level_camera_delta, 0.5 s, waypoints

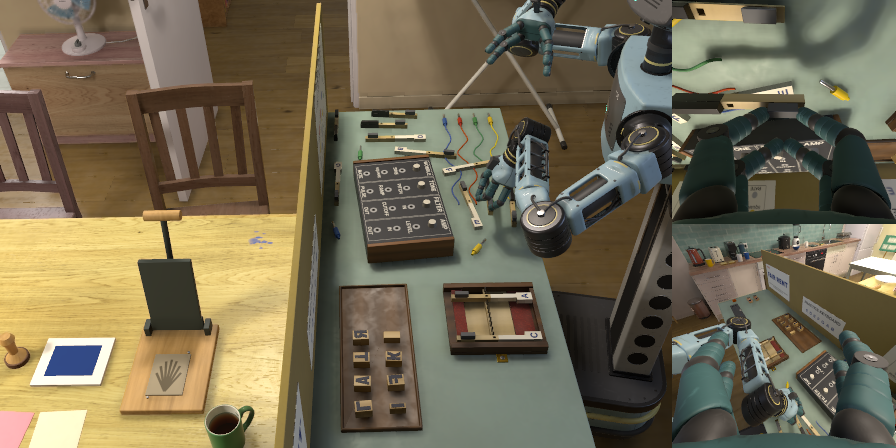R 373 780 1387, -48 39 -79, -84 4 54, 112, tips 19 -66 131, 19 66 131, -19 66 131, -19 -66 131. L 335 1167 1367, -40 92 4, -10 0 -100, 26, tips 19 20 131, 19 -23 131, -19 -7 127, -19 7 127. Base. Camera 1264, -3 67 74, 100 4 0

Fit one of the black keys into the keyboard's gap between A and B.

R500500499500500500500 L420488410501577500485t500490497i500516495m500501499r500499499
